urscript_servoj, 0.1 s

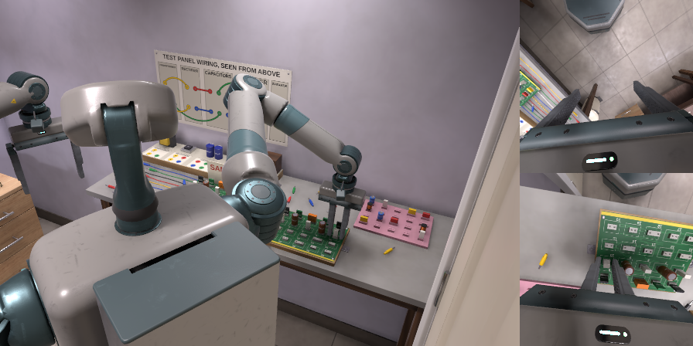R joints 106 28 106 124 91 63 93, 188 -648 36, 0 0 -100, 89 46 0, 27. L joints 104 17 -88 86 -77 97 -110, 624 27 253, 0 0 -100, 0 100 0, 128. Torso joints 647. Base. Camera -440 150 837, 68 -53 -51, -61 -80 2
servoj([1.8430, 0.4830, 1.8543, 2.1569, 1.5923, 1.1039, 1.6272]) # right
rq_move(202) # right
servoj([1.8136, 0.2921, -1.5275, 1.4997, -1.3469, 1.6988, -1.9150]) # left
rq_move(0) # left
set_torso([0.647])
set_base([0.000, 0.000, 0.0000])

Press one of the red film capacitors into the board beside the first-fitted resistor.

servoj([1.8477, 0.4810, 1.8466, 2.1591, 1.5862, 1.1070, 1.6284]) # right
servoj([1.8134, 0.2941, -1.5272, 1.5019, -1.3470, 1.6983, -1.9146]) # left
